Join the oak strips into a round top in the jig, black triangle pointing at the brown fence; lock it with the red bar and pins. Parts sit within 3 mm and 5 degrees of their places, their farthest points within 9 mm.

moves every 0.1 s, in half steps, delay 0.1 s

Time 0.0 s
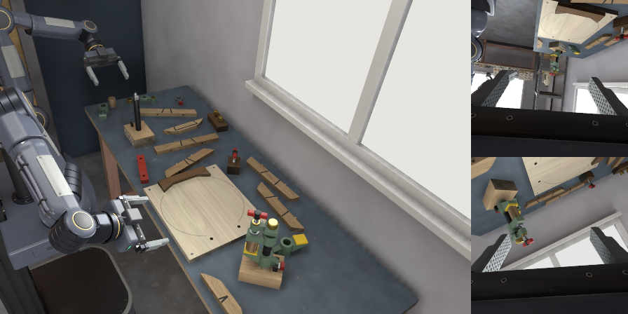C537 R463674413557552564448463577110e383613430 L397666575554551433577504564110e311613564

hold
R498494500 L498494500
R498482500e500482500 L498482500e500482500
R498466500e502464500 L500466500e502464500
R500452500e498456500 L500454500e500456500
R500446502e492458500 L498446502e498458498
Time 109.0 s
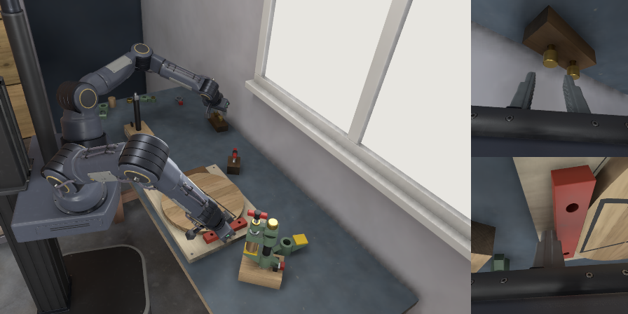C537 R516742462541584535445491583000e458627415 L502731637525579555409500541038e414662623

R508460481 L498538500500502500478
R500454480 L498524500e502520500
R488458471498500498540
R471468441498500498540
R465478411496500497540
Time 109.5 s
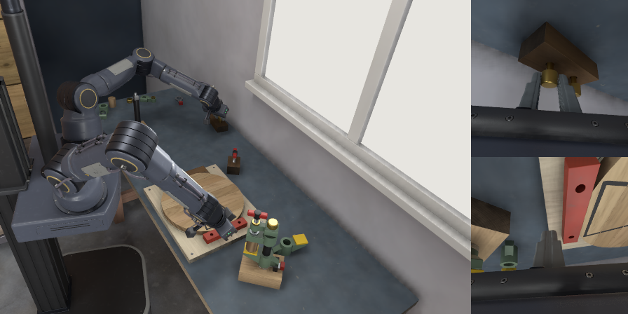C537 R514732454541584535445493583000e449619413 L502737637526579555409500542022e414666624

R482482392496500497540
R503482388496500497540e460500459
R518480391496500497534e472504468
R524474393496500497500e480504477
R524468393495500497500e483504482 L498492500
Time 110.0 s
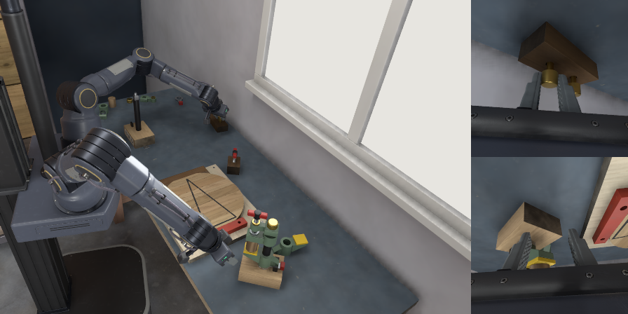C537 R515727424544584532445497584055e438618403 L502737637526579555409500542022e414666624

R521470400495500497500 L498482500
R513488425 L498468500
R508506451 L498458500
R503508476 L498450498e496478499
L498444489500502500500e496478499
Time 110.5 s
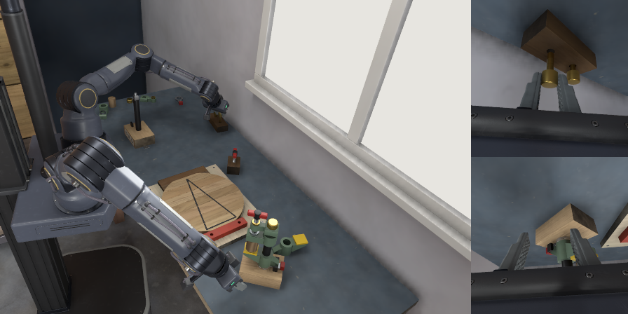C537 R519724406544584530445499584055e436621399 L502728637526579555409500542022e413661624

L501450455500510500500e503476495
L507456418500518498500e508470489
R500500500498500500500 L510470394500524500500e517478485
L508484391500524500500e522490484
R498498502 L509492389500524500500e529494479
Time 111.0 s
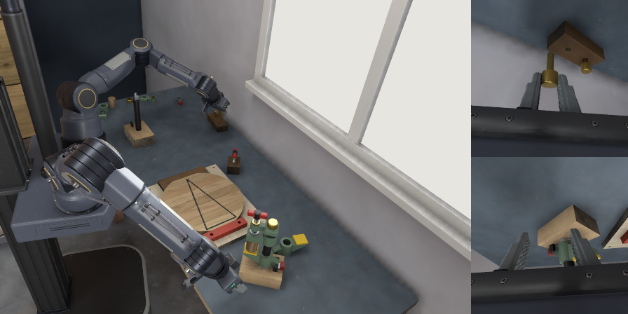C537 R519724406545585529445500584055e437621400 L504718615535579550418500557022e416655621

L507496389500524500500e531498478
L505498387500522500500e536502475
L503498388500522500500e539504471
L503498386500520500500e542502466
L503502388498518500500e547506459
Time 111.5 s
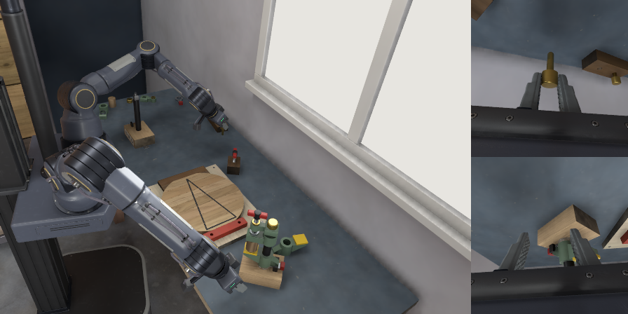C537 R519724406545585529445500584055e436621400 L506718584544579542431500573022e425654613

L499504385498518500500e548508455
L498504389500516500500e549510451
L497506387500516500500e550512445
L498506389500514500500e549510441
L499506387500516500500e548512434
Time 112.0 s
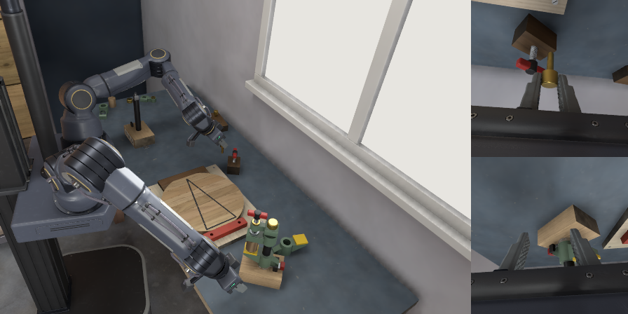C537 R519724406545585529445500584055e436620400 L506720553550579535443500582022e439657599

L503504388500516500500e545512432
L504504391498516500500e539510430
L506502391498518500500e535510428
L510500392500520500500e532510427
L513500390500522498500e528508424
